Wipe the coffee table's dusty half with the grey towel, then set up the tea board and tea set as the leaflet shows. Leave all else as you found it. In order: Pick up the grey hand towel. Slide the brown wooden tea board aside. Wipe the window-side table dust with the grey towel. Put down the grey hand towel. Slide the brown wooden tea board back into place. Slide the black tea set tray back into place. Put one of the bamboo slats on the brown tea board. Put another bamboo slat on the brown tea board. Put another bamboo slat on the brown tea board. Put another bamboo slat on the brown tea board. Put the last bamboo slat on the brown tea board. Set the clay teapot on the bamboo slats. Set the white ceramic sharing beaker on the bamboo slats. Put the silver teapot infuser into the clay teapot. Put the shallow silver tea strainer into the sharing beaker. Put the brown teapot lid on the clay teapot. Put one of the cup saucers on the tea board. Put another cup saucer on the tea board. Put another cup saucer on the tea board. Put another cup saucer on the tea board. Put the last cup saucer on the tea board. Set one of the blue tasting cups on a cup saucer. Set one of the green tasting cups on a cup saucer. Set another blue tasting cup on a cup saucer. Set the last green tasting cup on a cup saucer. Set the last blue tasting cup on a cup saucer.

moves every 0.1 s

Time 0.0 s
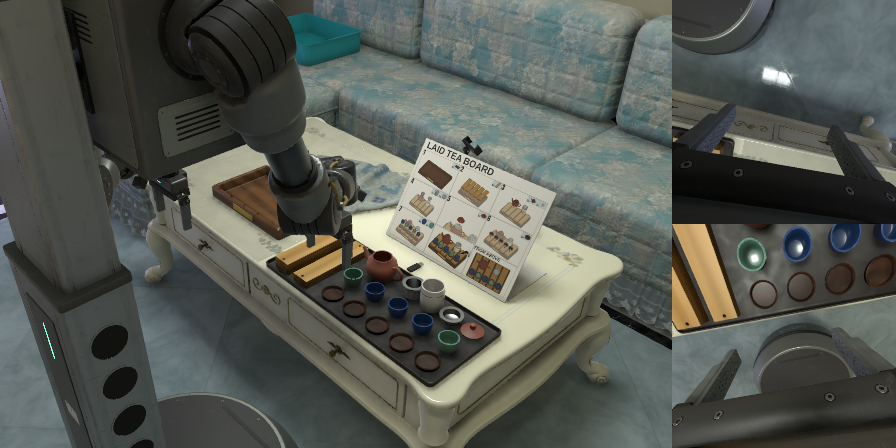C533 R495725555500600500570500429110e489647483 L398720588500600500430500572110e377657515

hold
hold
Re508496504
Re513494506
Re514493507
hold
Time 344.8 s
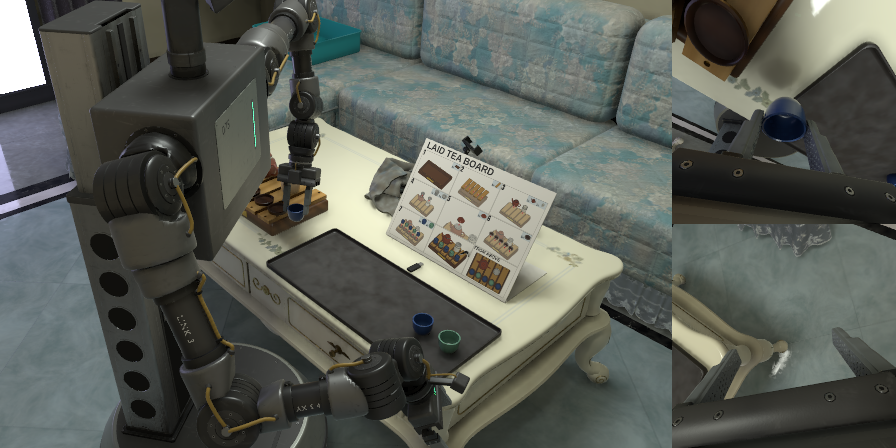C533 R552746447549587505493509401110e459706423 L469742634489594468595500469048e473616674

L465494544500496500500
R501500501 L464494545500496500500
L464494545500496500500
L464495544500496500500
R499500499 L465496543500496500500
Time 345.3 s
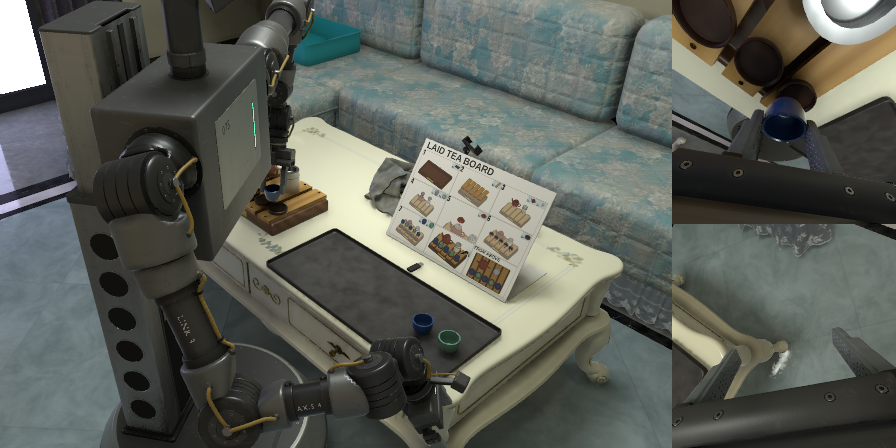C533 R553746447549587505493509401110e459707423 L451739657492594467597500475048e471612674

L465498543500496500500
L466502542500496500500
L468506540501496500500
L476511529
L485514518500499500500
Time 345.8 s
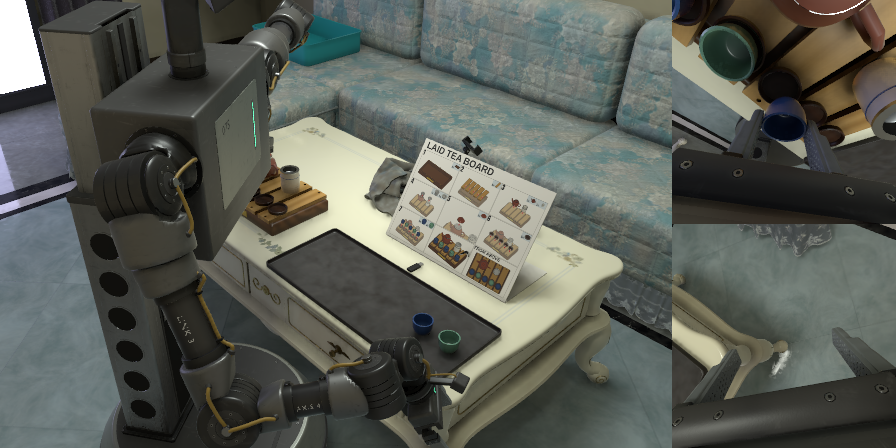C533 R552746447549587505493509401110e459707423 L435741677494594466598500481048e469624675

L494511507
hold
hold
hold
hold
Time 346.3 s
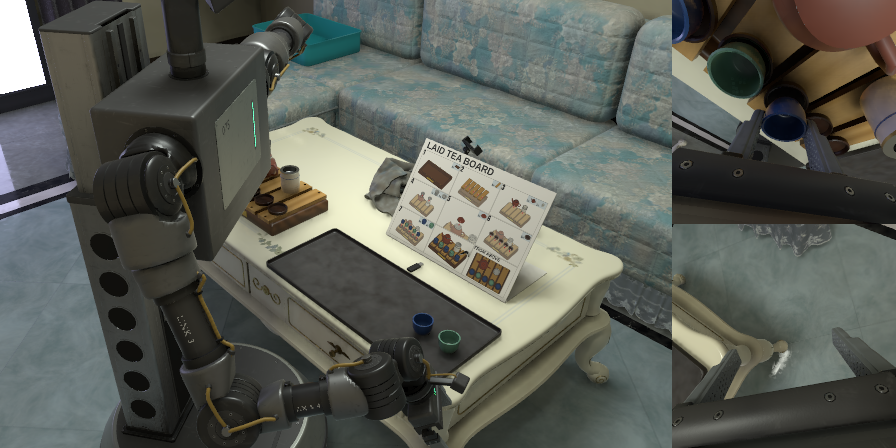C533 R552746447549587505493509401110e459707423 L434744678494594466598500482048e468629675

L499503499
L499507498
L499510498
L500510499
hold
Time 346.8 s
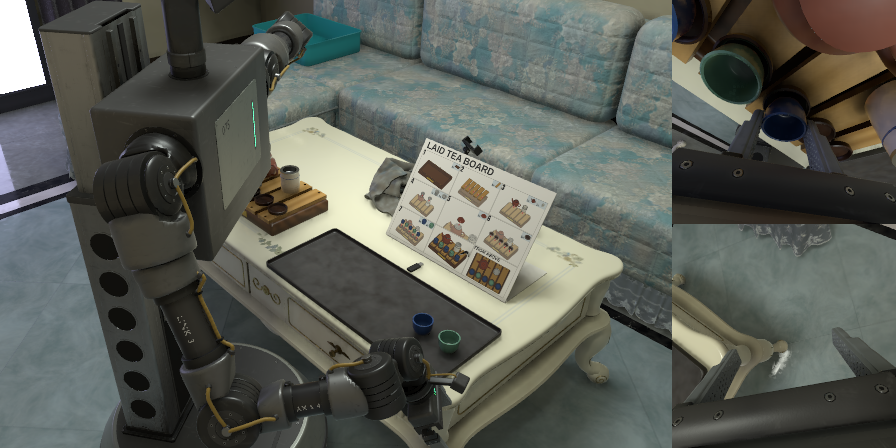C533 R552746447549587505493509401110e459707423 L433747678494594466598500482048e468632674

L500502500
hold
hold
L500500500500500500511
hold
L500499500
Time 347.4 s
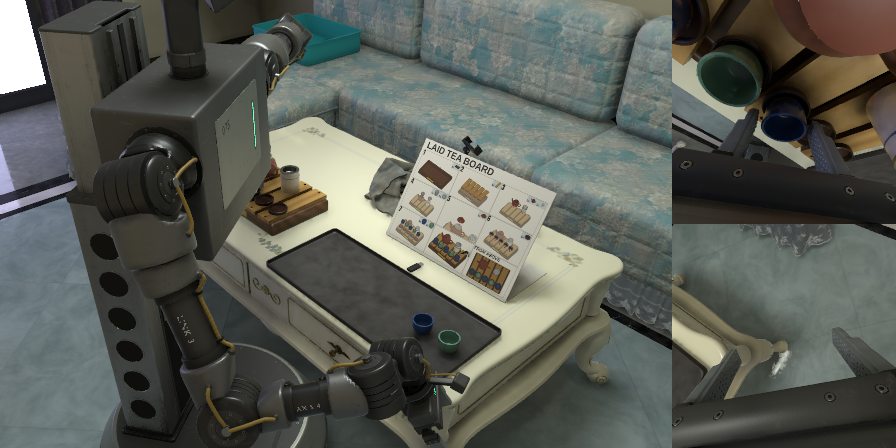C533 R552746447549587505493509401110e459707423 L433748678494594466598500482059e467632674

L500497500
L500488500
L500477499
L504465495
L509463489
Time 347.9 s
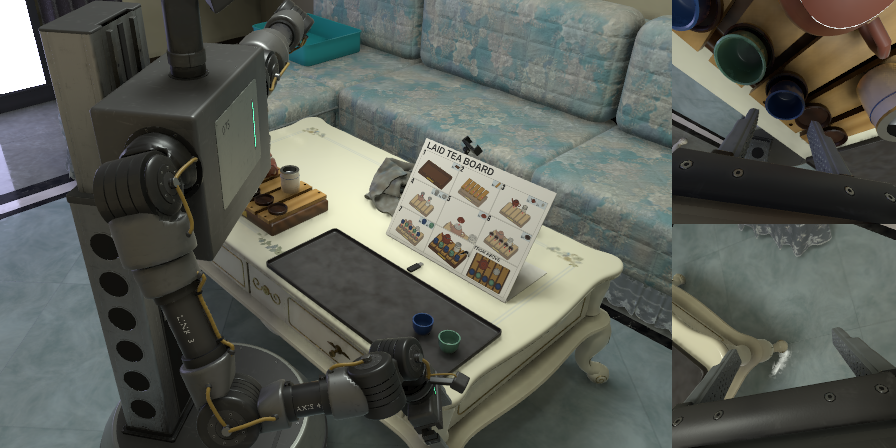C533 R552746447549587505493509401110e459707423 L434737677494594467598500482059e469624675

L519482477500501500500
L528505466500502500500
L534516458499503500500
L536514457499504500500
L536509456500504501500
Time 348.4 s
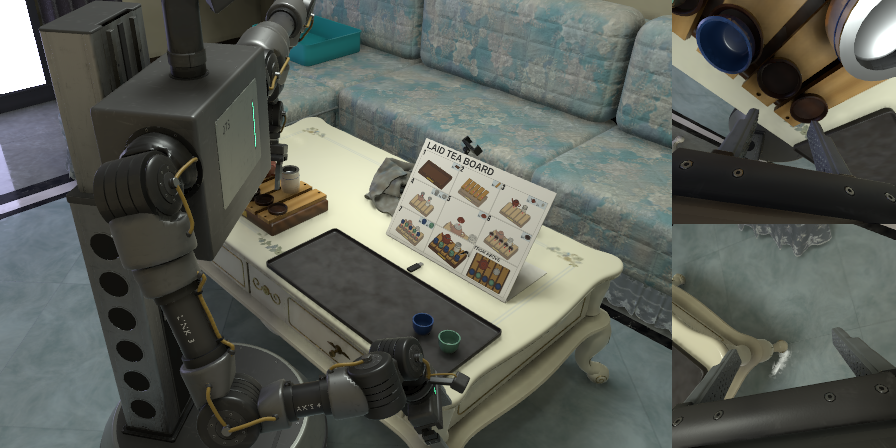C533 R552746447549587505493509401110e459707423 L449739659493594467597500477059e471613674

L537505456500504500503
L538504455500503500500
L537504455500503500500
L537504455500503500500
L537504455500503500500
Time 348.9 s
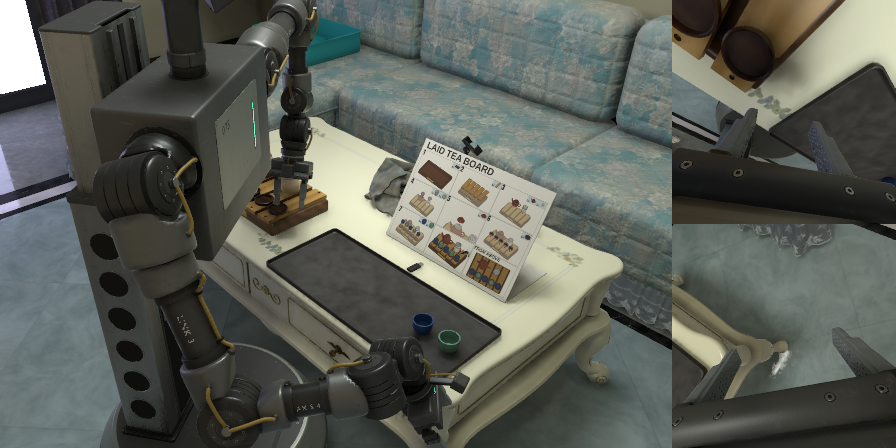C533 R552746447549587505493509401110e459707423 L468742636491594468596500472062e473614674

L537504455500503500500
L536504456500503500500
L537503455499503500500
L537503455499503500500
L538504455500503500500
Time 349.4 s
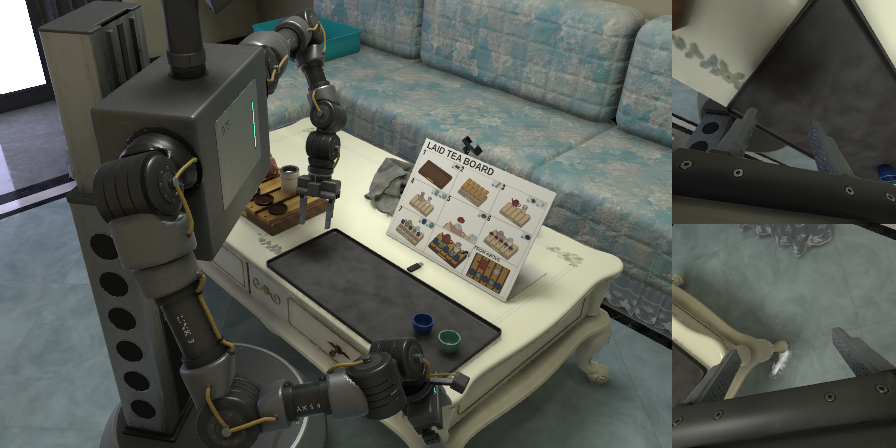C533 R552746447549587505493509401110e459707423 L487743614489594467594500467062e476628673

L536504456500504500500
L537504455500504500500
L537504455500503500500e531544479
L537504455501503500500e536542474
L537504455501503500500e537540470
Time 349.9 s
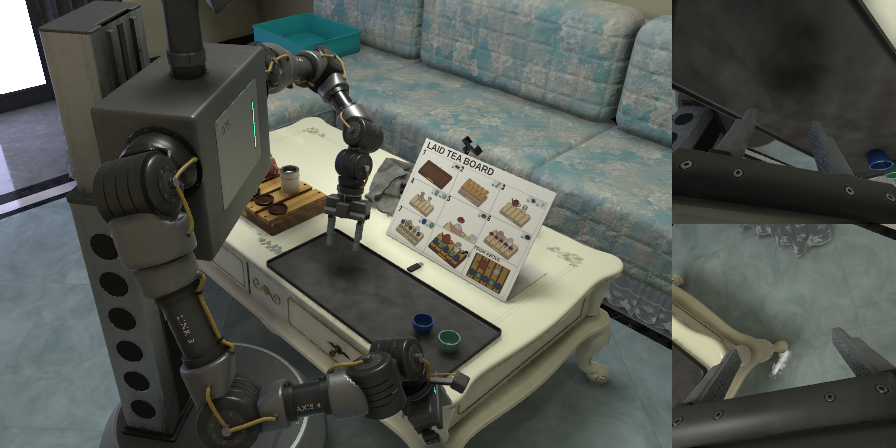C533 R552746447549587505493509401110e459707423 L505745591487594469592500461062e489651664

L536504456500503501500
L536503456500503500500
L537503455500503500500
L537504455500503500500
L536504456500503500500
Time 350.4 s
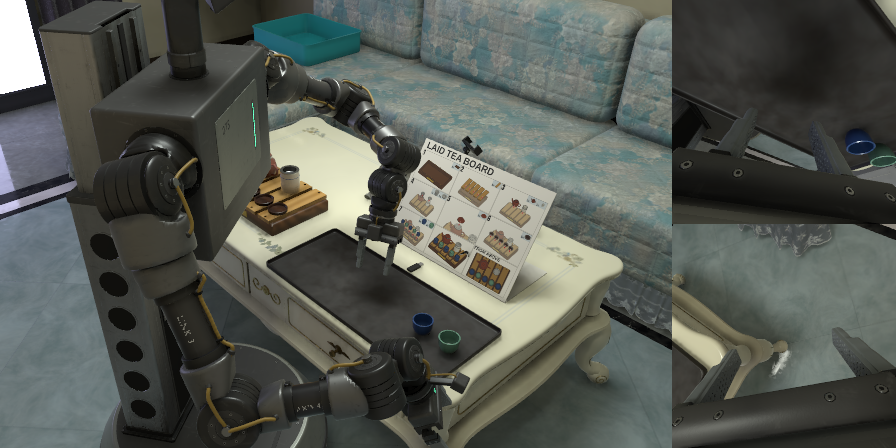C533 R552746447549587505493509401110e459707423 L524747569485594469590500456062e508667645

L536504456500504500503
L536504456501504500500e538504453
L536503456501503499500e537498452
L538503455500503499500
L536503456500503500500
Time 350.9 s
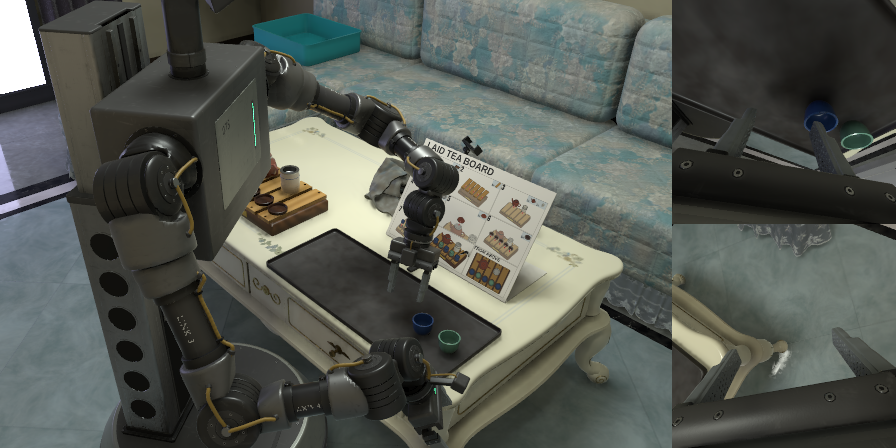C533 R552746447549587505493509401110e459707423 L543749546483594470587500451065e525670621

R500500501 L536503457500503500500
L536503457500503499500
L536504457500503499500
R500499499 L533503459500502499500
L527502467500502499500
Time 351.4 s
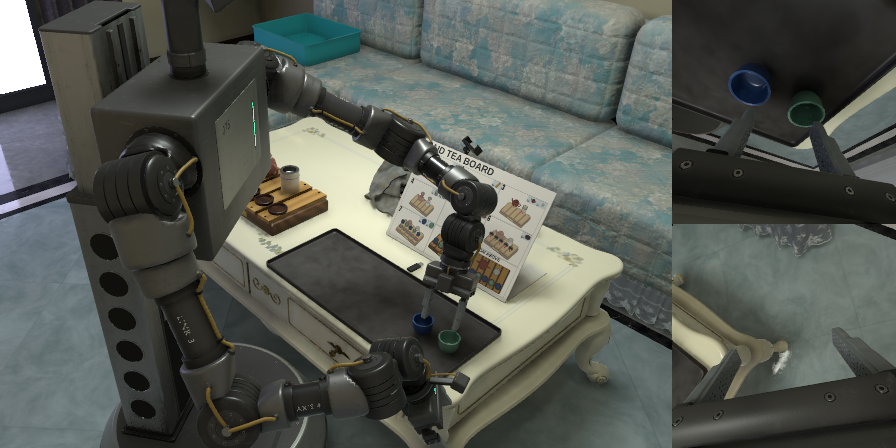C533 R552746447549587505493509401110e459707423 L560751525481594471584500446065e536668592

L520502477
R500500501 L511501490
L504500497
hold
R500500499 L500500499
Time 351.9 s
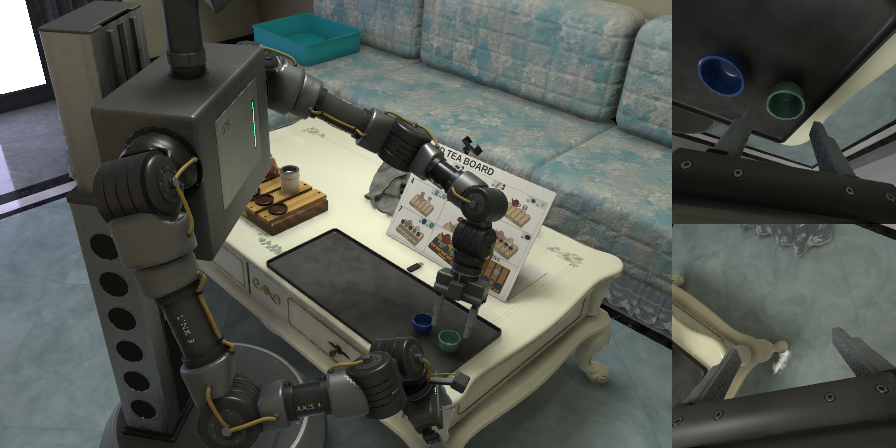C533 R552746447549587505493509401110e459707423 L564751521481594471584500446065e538666582

R500500499
hold
L499505500
L498514501
L498520501
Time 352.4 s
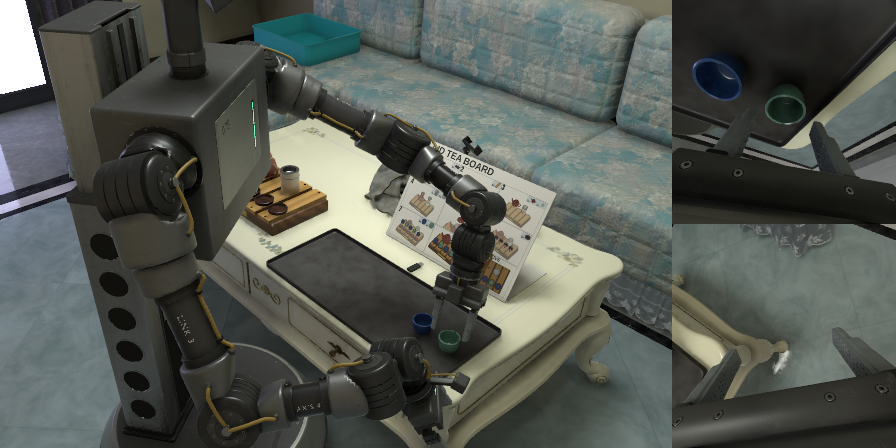C533 R552746447549587505493509401110e459706423 L564755521481594471584500446065e538667581

L500521500
L500516499
hold
L500502500500500500481
hold
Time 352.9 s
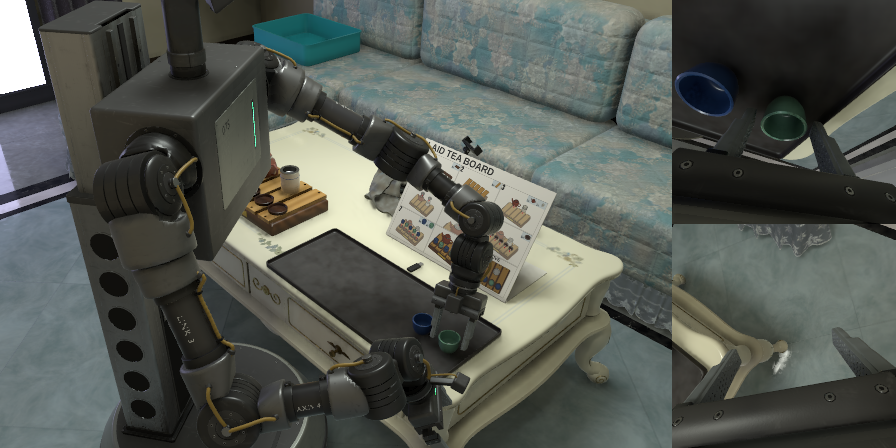C533 R552746447549587505493509401110e459706423 L564760521481594471584500446064e536669578

hold
hold
hold
hold
L499487501
L497474504
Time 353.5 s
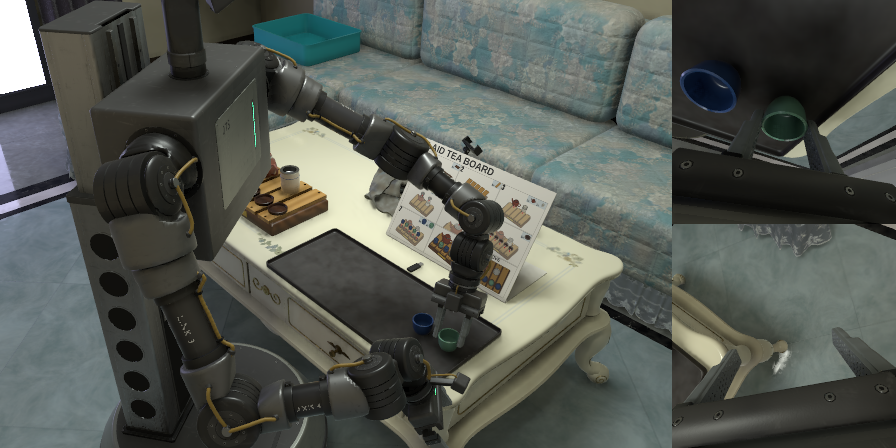C533 R552746447549587505493509401110e459707423 L563757521481594471584500446048e536669579

L492461511
L484459520500499500500e505486546
L475467531500497500500e498489557
L467481540500495501500e488500560
L462493545500495501500
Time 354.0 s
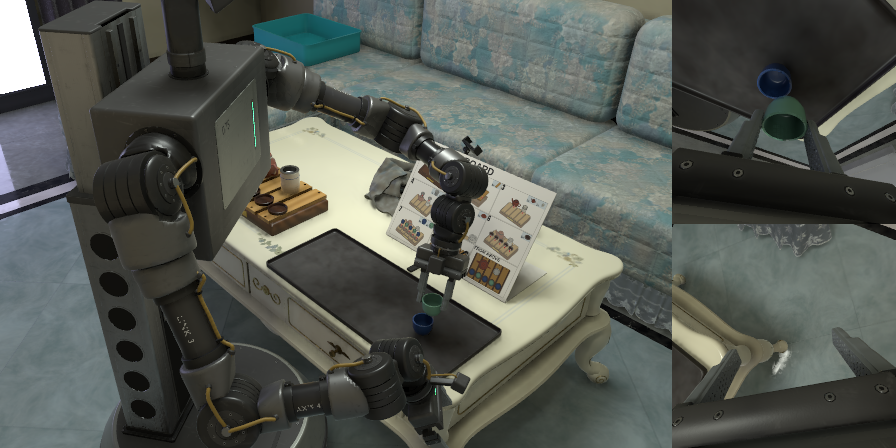C533 R552746447549587505493509401110e459706423 L553742534484594470587499450048e536665603

R500500501 L462497547500495501500
R500500500 L462498546500496501500
L462498546500496501500
L462498545500495501500
L462498546500495501500
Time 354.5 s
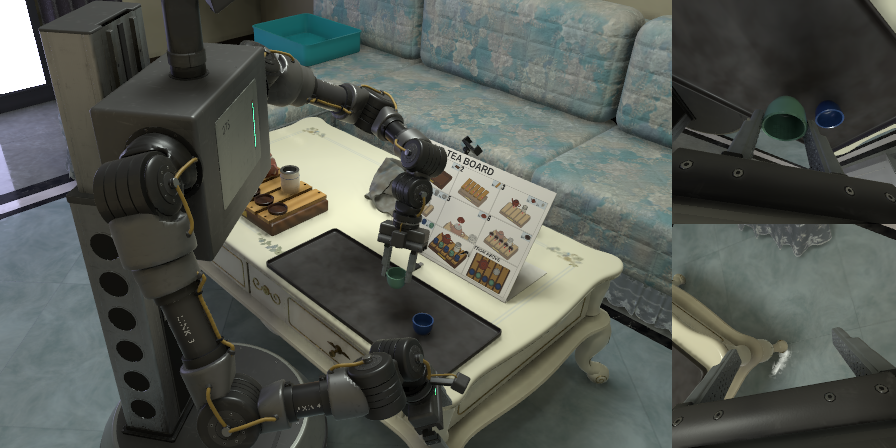C533 R552746447549587505493509401110e459707423 L533741558486594469591500458048e522666631

L462498546500495501500
L463498545499496500500
L462498546500496500500
L462498546500495501500
L462498546500495501500
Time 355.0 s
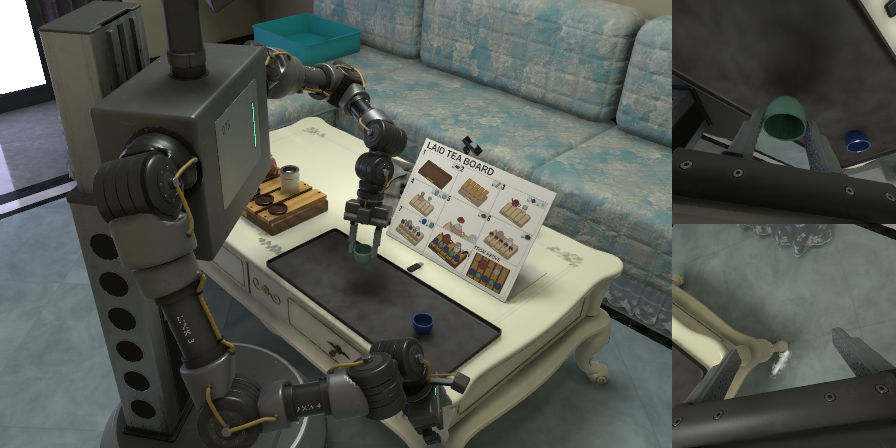C533 R552746447549587505493509401110e459707423 L514740581488594468594500465048e503658654

L463498545500495500500
L463497546500496500500
L462497547500496500500
L463497546499496500500
L462498546499495500500
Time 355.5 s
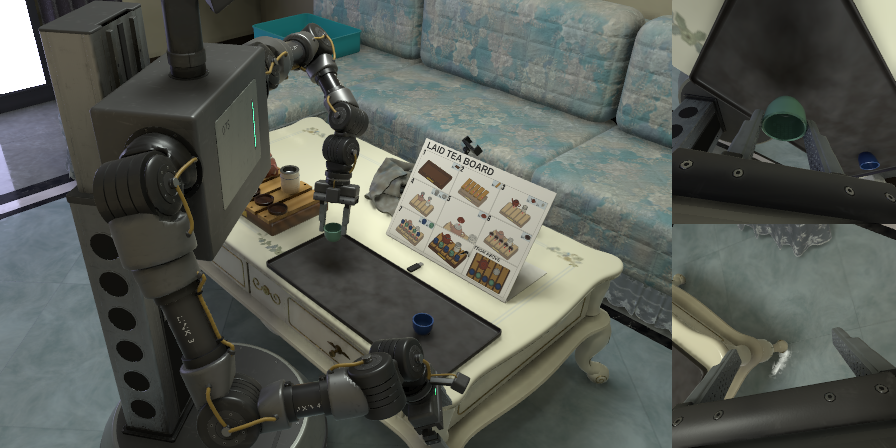C533 R552746447549587505493509401110e459707423 L496739604491594467596500473048e482638670

L463497545500495500500
L463497546500495500500
L463497546500495500500
L462498546500495500500
L463498546500495500500e486471501
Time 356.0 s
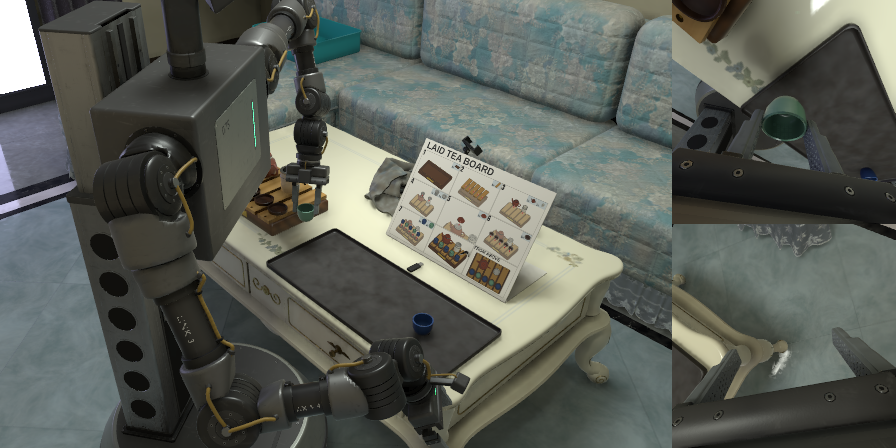C533 R552746447549587505493509401110e459707423 L476738627494594467598500481048e472616674

L463498546500495500500e489477500
R500499501 L463498546500495500500e493484499
L461498547500495500500e496488499
L462499547500495500500
L462501546500495500500
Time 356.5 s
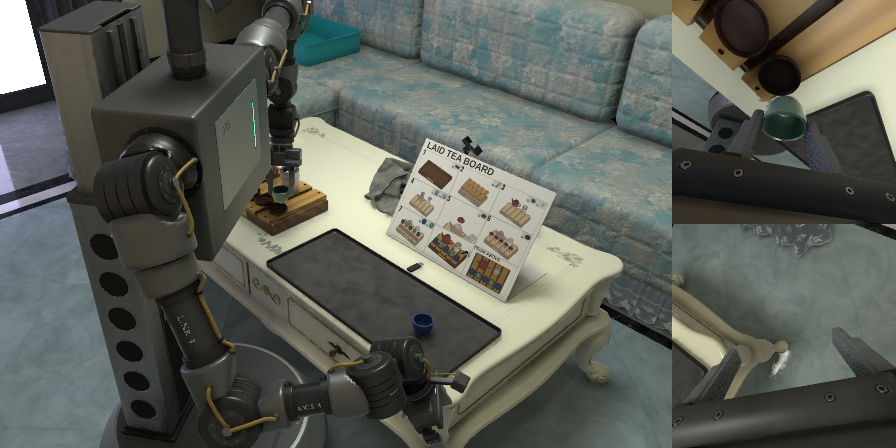C533 R552746447549587505493509401110e459707423 L458737650497594466599500490048e469608674

L464506544500495500500
L466510540500495500500
R499500499 L476515529
L485517517
L494513507
